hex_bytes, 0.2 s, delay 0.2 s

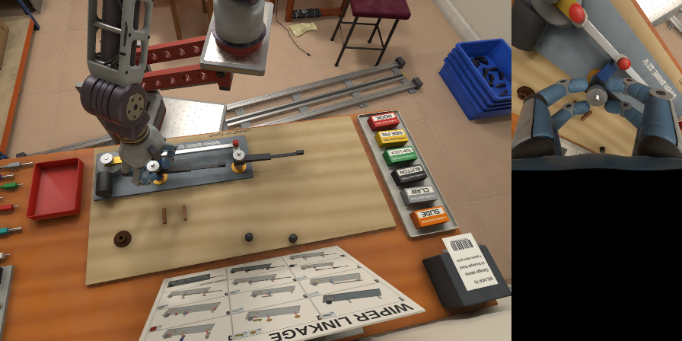R -214 635 321, 0 100 0, 58 0 81, 21, tips 19 -18 131, 18 18 131, -18 19 131, -18 -18 131. Base. Camera 1508, 5 89 45, 100 -5 0

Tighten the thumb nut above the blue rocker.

800800800800800800EAC8008138008007ED8008007ED800800815800800800800
